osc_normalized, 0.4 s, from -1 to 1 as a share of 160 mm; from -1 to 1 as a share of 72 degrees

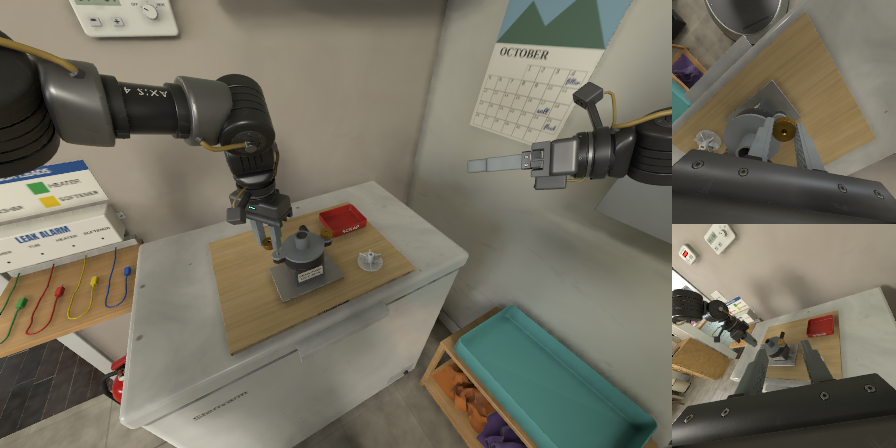R 485 -334 354, 64 67 -37, 59 -74 -33, 46. L 564 51 171, 0 0 -100, 56 83 0, 29. Base. Camera 134 -16 548, 77 -15 -62, -19 -98 0

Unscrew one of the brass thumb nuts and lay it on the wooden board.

[0.139, 0.197, -0.090, -0.034, 0.171, -0.054, 0.17, -0.049, 0.073, -0.004, 0.000, -0.001, -0.285, 0.98, 0.000, 0.000, 0.000]
